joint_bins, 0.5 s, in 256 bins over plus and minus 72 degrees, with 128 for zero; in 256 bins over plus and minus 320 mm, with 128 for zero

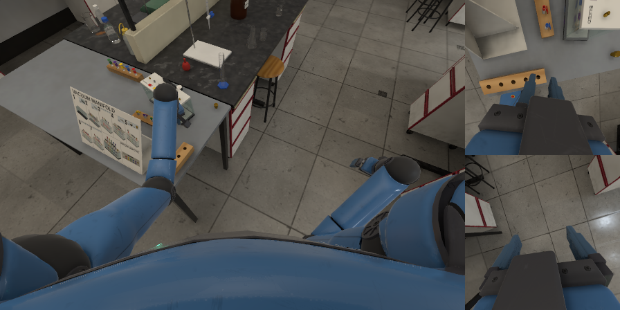R joints 52 -1 125 6 -96 -11, 357 -530 224, 37 -30 -88, -63 -78 0, 94. L joints -3 28 84 -10 -99 36, 641 220 210, 23 16 -96, 58 -81 0, 29. Torso joints 827. Base. Camera 96 -6 885, 48 -3 -88, -6 -100 0

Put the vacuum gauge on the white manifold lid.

128 128 128 128 128 128 255 128 128 128 128 128 128 78 128 139 98 141
